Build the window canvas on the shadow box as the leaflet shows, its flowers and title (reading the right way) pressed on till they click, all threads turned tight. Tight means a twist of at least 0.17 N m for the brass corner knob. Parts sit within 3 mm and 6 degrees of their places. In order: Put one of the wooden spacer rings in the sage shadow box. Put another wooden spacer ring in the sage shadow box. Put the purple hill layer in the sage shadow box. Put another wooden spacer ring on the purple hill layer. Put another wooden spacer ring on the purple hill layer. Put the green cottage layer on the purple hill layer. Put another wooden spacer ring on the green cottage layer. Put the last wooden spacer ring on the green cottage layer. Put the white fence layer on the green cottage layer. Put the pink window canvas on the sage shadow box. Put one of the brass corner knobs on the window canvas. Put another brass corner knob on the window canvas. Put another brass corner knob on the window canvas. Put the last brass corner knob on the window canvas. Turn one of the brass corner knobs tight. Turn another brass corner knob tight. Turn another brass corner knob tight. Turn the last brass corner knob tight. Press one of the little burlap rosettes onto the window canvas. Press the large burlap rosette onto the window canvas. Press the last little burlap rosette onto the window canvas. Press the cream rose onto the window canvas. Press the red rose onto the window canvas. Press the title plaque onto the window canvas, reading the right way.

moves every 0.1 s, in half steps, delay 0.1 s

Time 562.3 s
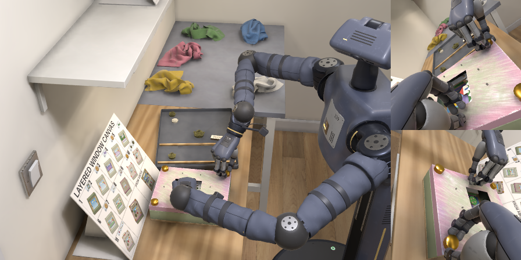C536 R525771558500600500427500431018t515530624i523564625m506563625r490543556l478541551e551715656 L493770522500596526498526404003t515462624i524444625m506444625r490460567l478461560e557727449

R494502498500570500500
R494500498500546500500
hold
hold
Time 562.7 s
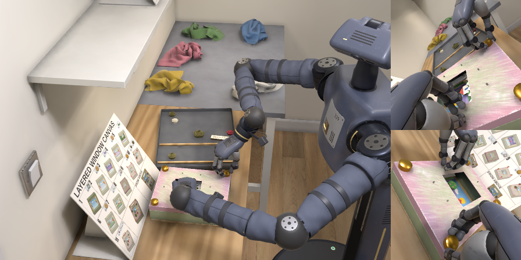C536 R525771558499600499406499466018t515530624i523563625m506563625r490543556l478541551e546720649 L493770522500596526498526404003t515462624i524444625m506444625r490460567l478461560e557727449

hold
Rt501506499i500498500m500498500 Lt499519502
R494502500502498500500t499500500i500499500m500499500
R494500500502496500500t500499500i500502500m500502500
R494500500500488498500t500498500i500503500m500503500
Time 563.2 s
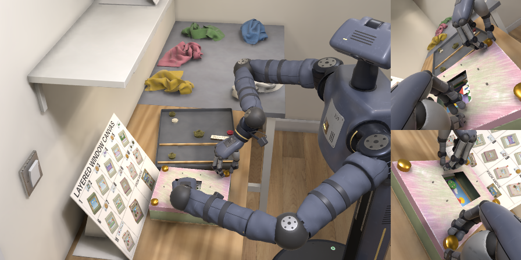C536 R525771558499600500406499465020t514529624i524564625m506563625r490543556l478541551e546720648 L493770522500596526498526404003t515462623i524444625m506444625r490460567l478461560e557727449

R496500500500462498500t500497500i500505500m500505500
R496500500500438500500t500497500m500504500e521470540 Lt499518504
R498502500500426500500
R498502500500424498500i500501500m500502500r500499504l500499503
